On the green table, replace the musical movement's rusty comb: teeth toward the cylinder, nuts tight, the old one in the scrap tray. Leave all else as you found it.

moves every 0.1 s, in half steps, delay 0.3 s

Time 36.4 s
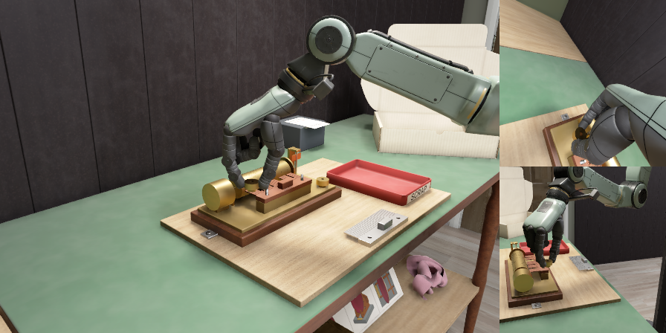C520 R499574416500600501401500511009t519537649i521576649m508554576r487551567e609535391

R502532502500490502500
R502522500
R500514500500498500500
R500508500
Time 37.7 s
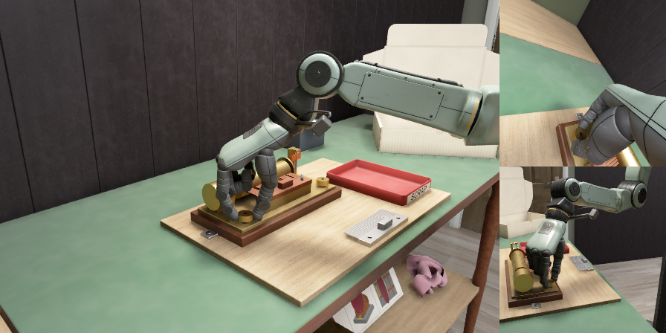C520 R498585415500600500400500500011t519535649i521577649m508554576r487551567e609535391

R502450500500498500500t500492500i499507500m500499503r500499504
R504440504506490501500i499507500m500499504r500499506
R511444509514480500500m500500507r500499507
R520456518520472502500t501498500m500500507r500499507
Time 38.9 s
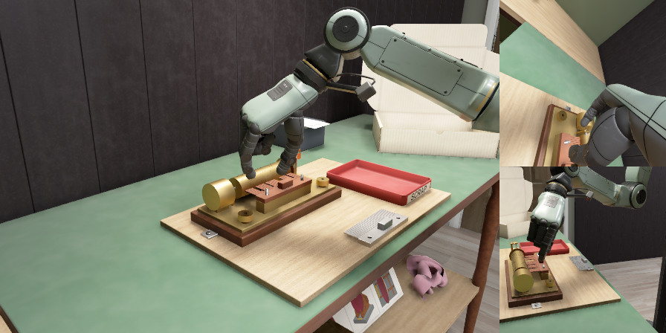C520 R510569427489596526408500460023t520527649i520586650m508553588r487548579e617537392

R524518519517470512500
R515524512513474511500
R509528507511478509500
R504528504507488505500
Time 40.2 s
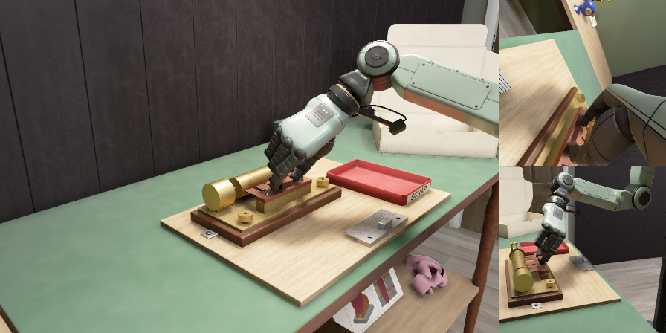C520 R517578435464586536429500430023t520527649i520586650m508553589r487549580e626539390

Rt500499500i501493500
Ri501494500
Rt500505499i500495499
Rt501515497i501489497m500500497r500500497
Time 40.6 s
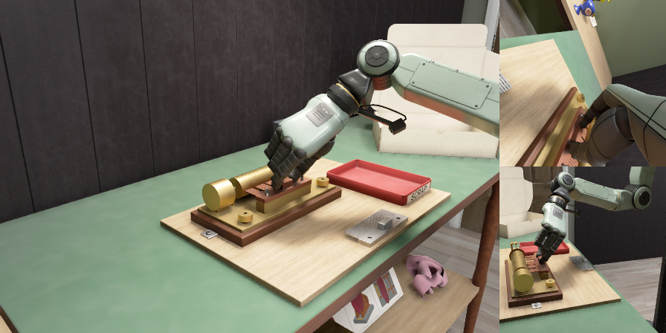C520 R518577435464586536429500430016t520532649i520581651m507553589r487549580e626539390

Rt502523494i503483494m501500496r500500496
Rt502523493i503481493
R500496498t502523493i503480493m500500496r500500497
R500488498m500500496r500500497
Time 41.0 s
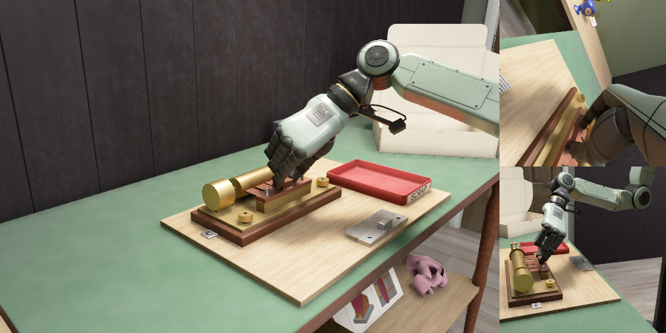C520 R517577435464586536429500430014t520533649i521578650m508553587r487549577e626539390

R500480500i503479494m500500496r500500497
R502472500m500500496r500501497
R502464498500508500500m500500496r500501497
R500454498500524500500
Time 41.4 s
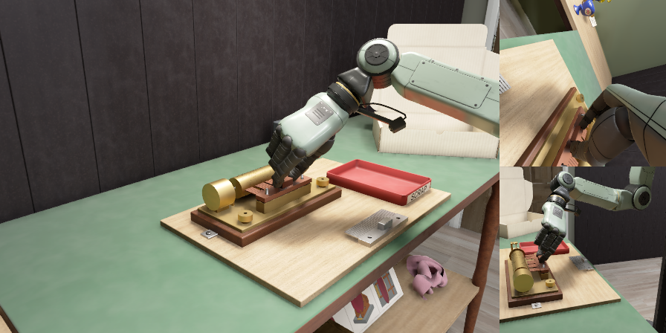C520 R517576435464586536429500430013t520534649i521578650m508553582r487549573e626539390

R513452507500534500500m500500497r500501497
R539456522502538500500
R560468535502538500500m500501498r500501498
R574484548500538500500
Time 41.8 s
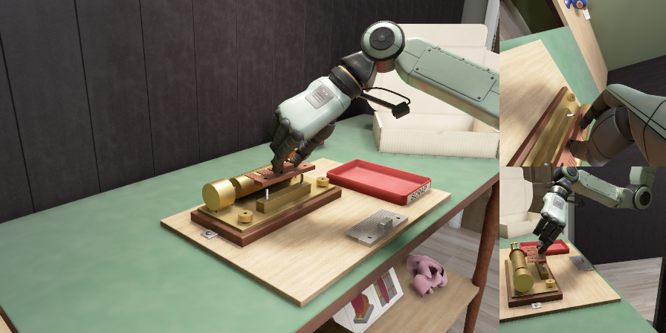C520 R519567436470586541419500441013t520534648i520579650m508553578r487550570e627539389

R580496553500538500500
R582500551502538500500
R582500551502538500500
R582500551502538500500
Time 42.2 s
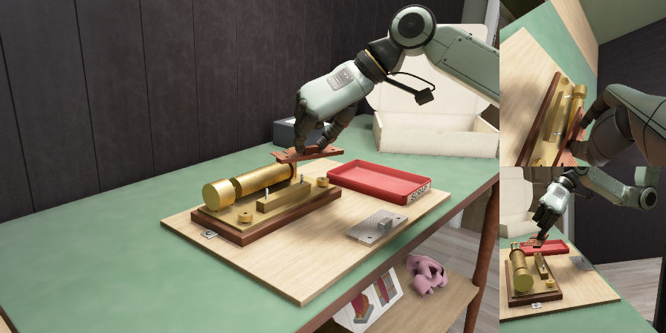C520 R534563446483586548406500467013t520534648i520579650m508554576r487551568e635540384

R580500553502538498500
R580498553502538498500
R578508552500538500500
R572524548502538500500
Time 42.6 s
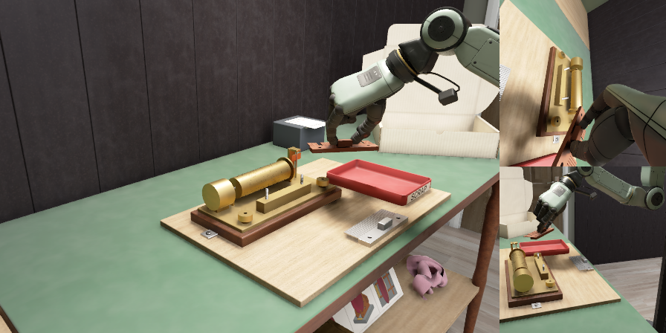C520 R553563458497586551400500495013t520534648i520579650m508554576r487551568e642540378

R554542536502538498500
R529554521502538498500
R509556509502538498500
R500548502502538498500
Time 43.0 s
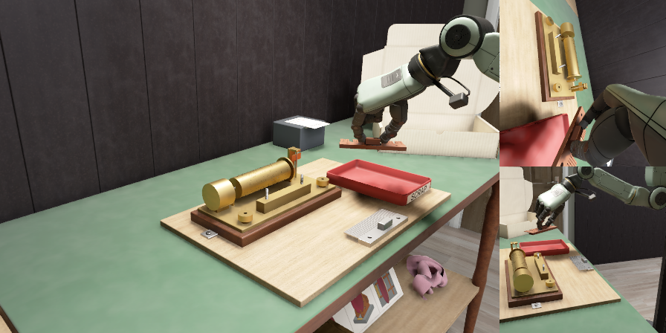C520 R569568468511586550403499524013t520534648i520579650m508554576r487551568e646540373

R496532500502530500500
hold
hold
hold
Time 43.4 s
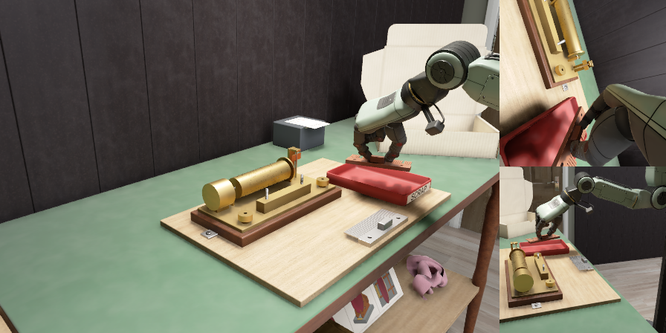C520 R570578469525586545413500549013t520534648i520579650m508554576r487551568e646540374

hold
hold
R500520496502500498500
R499540494506500497500t501521494i504478493r500501499
R501542494508500497500
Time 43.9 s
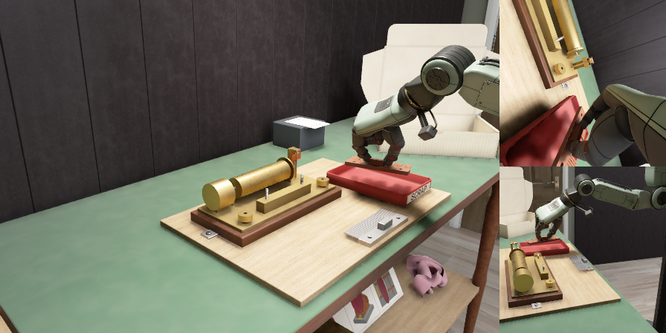C520 R570578469525586545413499549013t520534648i520579650m508554576r487551568e646540374

R500532498506500497500
R500524500504500498500
R500516500
R500506498
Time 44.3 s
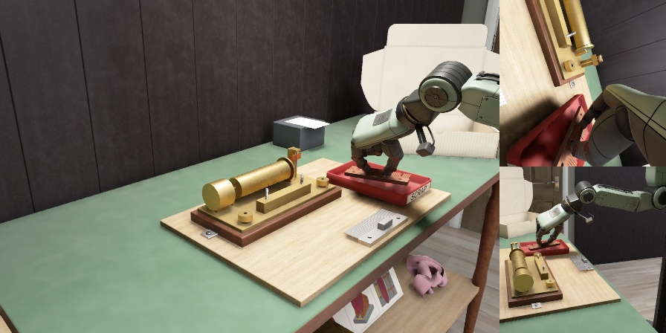C520 R570585468527584548413499550013t520534649i521579650m508554576r487552567e648540373

R500502498
hold
hold
R500498500
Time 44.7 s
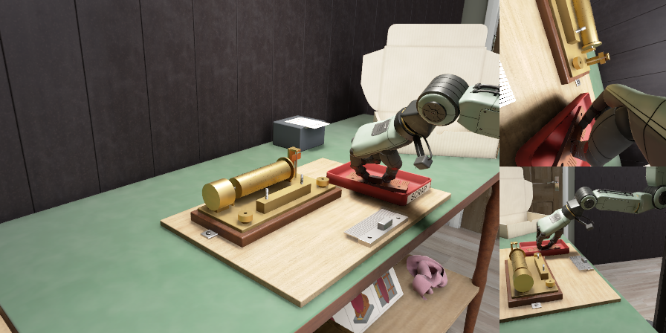C520 R570589468528582550413499550013t520534649i521578650m508554576r487552567e648540373

hold
hold
hold
R500502500t501513497i501487496
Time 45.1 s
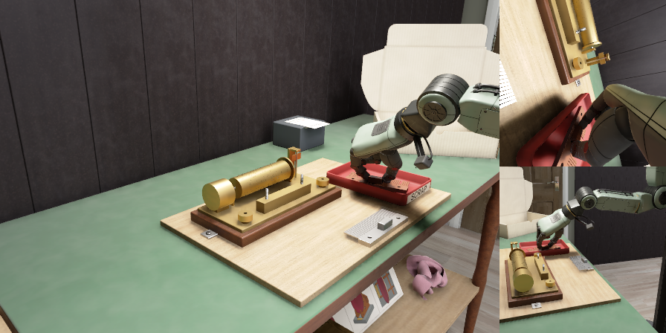C520 R570589468528582549413499550013t520534649i521578650m508554576r487552567e648540373

R500504500t500502500i500498500
R502504500t500499500i500501500
hold
Rt500499500i501500500
R500498500500502500500i500501500
R500482500498504502500t501496500i500504500
R500462502494508503500t501492499i499508499m500499505r500498505
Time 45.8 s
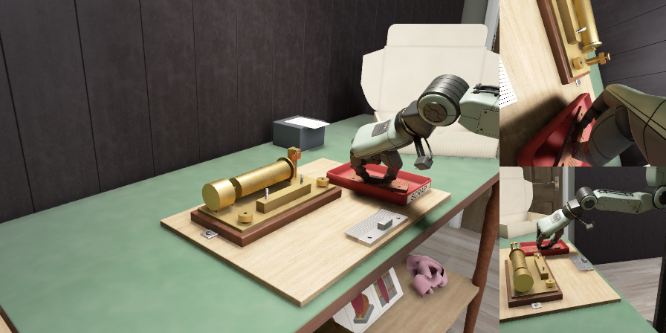C520 R570589468528582550413499550016t519532649i521580650m508554576r487552567e648540373

R498458500491516505500t500494500i499506500m500498509r500499506
R498462498485526510500t500497500i499503500m500498509r500499506
R497466490483532512500i499500500m500500507r500499506
R496468482485532512500t500501500m500500505r500499505
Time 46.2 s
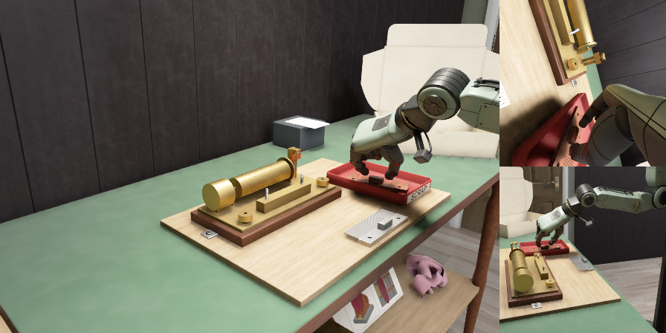C520 R570585468528584547415499552022t520528649i521584650m508554577r487551568e648540373

R495476472485532514500i500499500r500498505
R494484464486532516500r500499503
R494490462488530515500
R494494462488530515500
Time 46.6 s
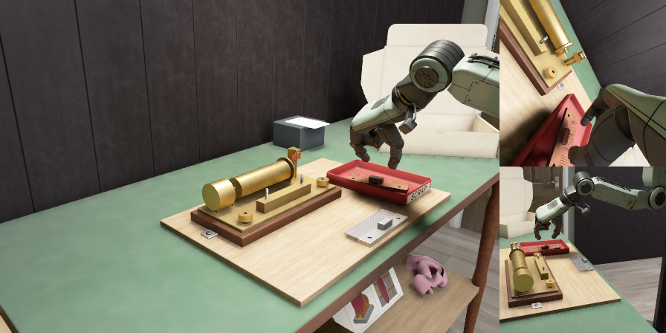C520 R570577465529591529430499572025t520525649i519587650m508552588r487549577e643540377

R494496460490532515500
R496498460490532515500
R496500460490530517500
R496500460492530519500
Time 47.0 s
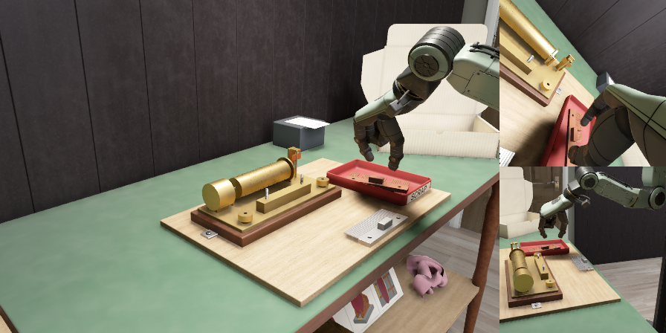C520 R568575457523596516447499585025t520526649i520587650m508552589r487548580e644540378

R495500458494532519500
R495500458494532519500
R495500458494530519500
R497500458496530521500
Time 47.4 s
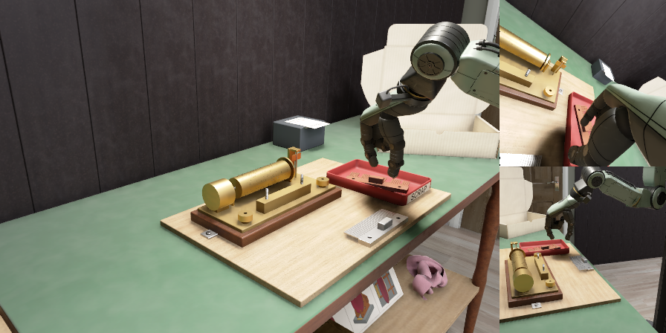C520 R567575446510599504472499596025t520526649i520587650m508552589r487548580e647540377

R497500458498530520500
R495500458498530520500
R495502458500532520500
R495504458500532520500
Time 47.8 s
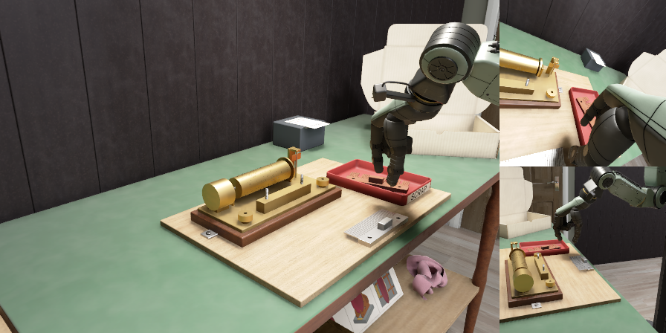C520 R565575437495600501495499600025t520526649i520587650m508552589r487548580e652540376

R498504460502530518500
R498506464502530518500
R496508466504532520500
R497508470506532519500
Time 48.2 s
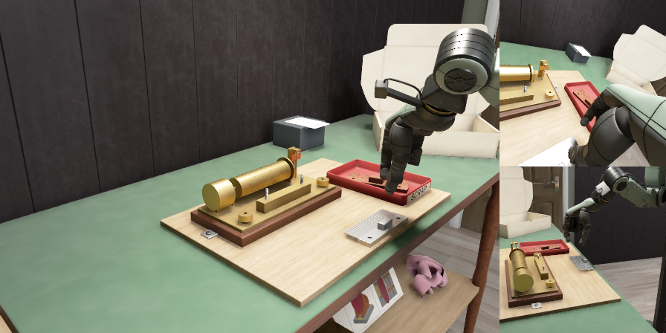C520 R564575428481598505519499598025t520526649i520587650m508552589r487548580e655539378

R497510474506530517500
R498514478508530517500
R500514480510530517500
R500516484510532517500
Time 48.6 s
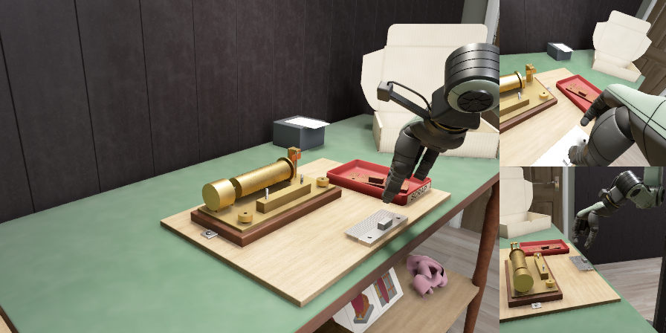C520 R563577421469594515542499591025t520526649i520587650m508552589r487548580e656539380

R499516488510532517500
R499514492510528513500
R500510496507518507500
hold
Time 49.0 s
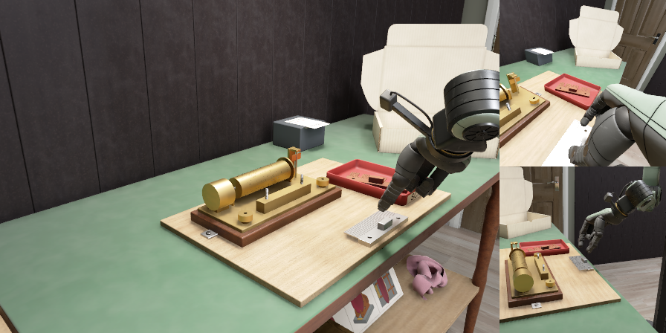C520 R562580418462587531562500578025t520526649i520587650m508552589r487548580e652540382

hold
hold
R498514500
R498530502
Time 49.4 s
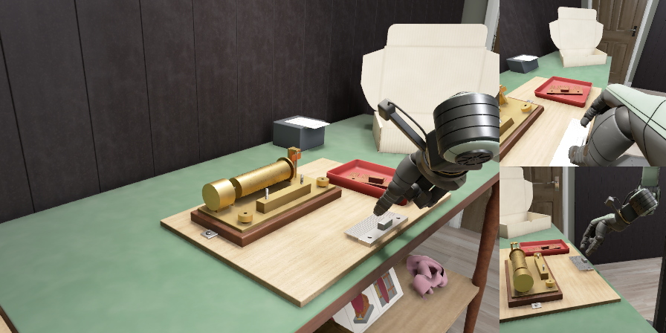C520 R562581417462584539571500571025t520526649i520587650m508552589r487548580e650540382

R498532502
R500526500
R500520500
R500516500
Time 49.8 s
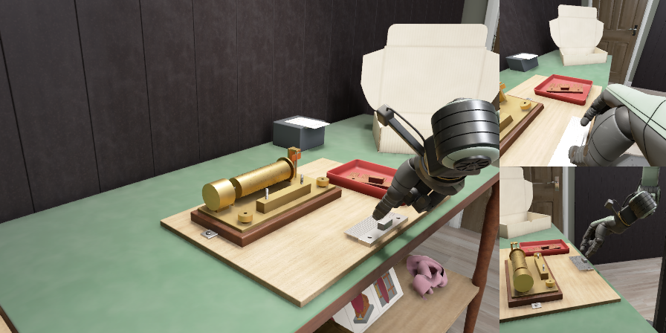C520 R562586418462584539571500571025t520526649i520587650m508552589r487548580e650540382

hold
R500502500
hold
hold
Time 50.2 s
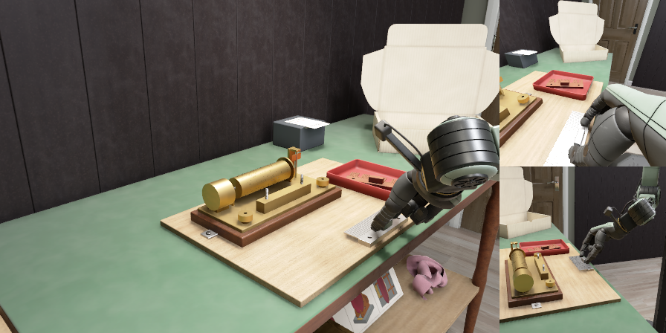C520 R562590418462584539571500571025t520526649i520587650m508552589r487548580e649540382

Rt499503500i500496500
Rt499505500i500494500
Rt500505500i501494500
Rt500504500i500494500
Rt500504500i500494500
Rt500504500i500497500
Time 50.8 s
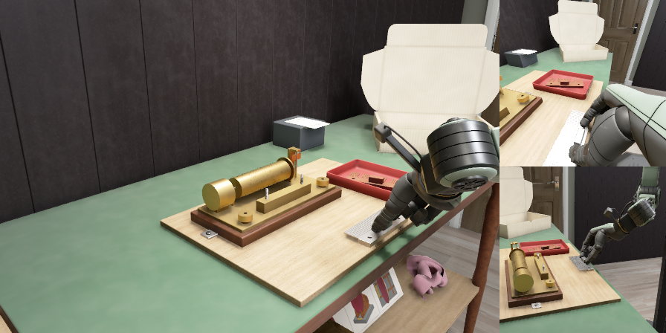C520 R562590418462584538571500571019t519529649i520583650m508552589r487548580e650540382

Ri501495499
Rt501510497i502488496m500500498r500500497
Rt502518495i503480494m500500496r500500496
Rt502520494i503479493
R500490498t502520494m500500496r500500497
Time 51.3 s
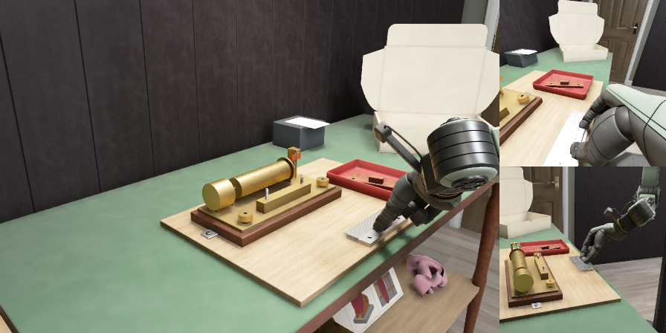C520 R562590418462584538571500571014t519532649i521579650m508552589r487549579e650540382

R500472500m500500496r500500497
R500448500m500500496r500500497
R502426500m500500496r500501497
R494412503500502502500m500500496r500501497
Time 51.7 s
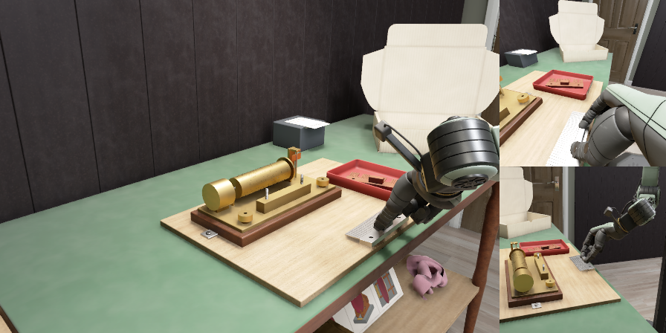C520 R562587417462584538570500571013t519533648i520578650m509552583r487549574e650540382

R481408508502502502500
R456424517m500501497r500501497
R429452528502502502500
R413476536
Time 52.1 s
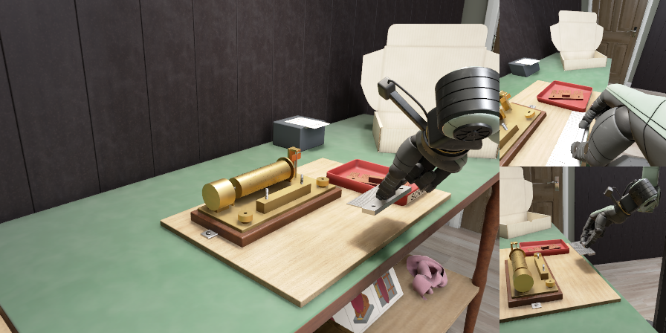C520 R560569418461584539571500571013t519533648i520578650m509552578r487550571e647540381

R408492537502500502500m500501499r500502498
R408498537
R408498537502500502500
R415500534502500504500
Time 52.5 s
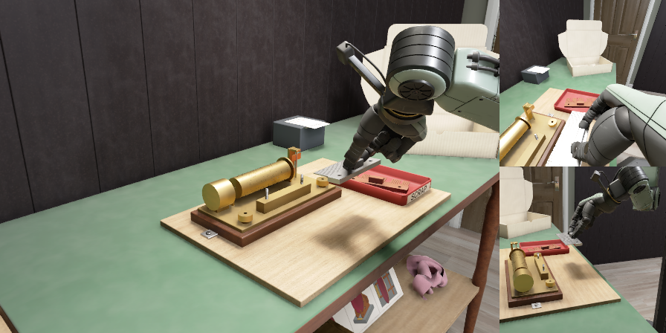C520 R542563425461583540572500570013t519533648i520578650m509554576r487551568e628540380

R425506531
R442514523502500502500
R463522514
R481526506
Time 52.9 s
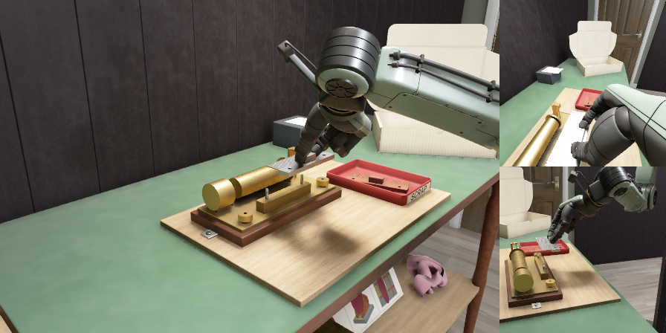C520 R524564433461582541572500570014t519533648i520578650m509554576r487552567e611536382

R494522501500500504500
R500514498
Rt504520495
hold
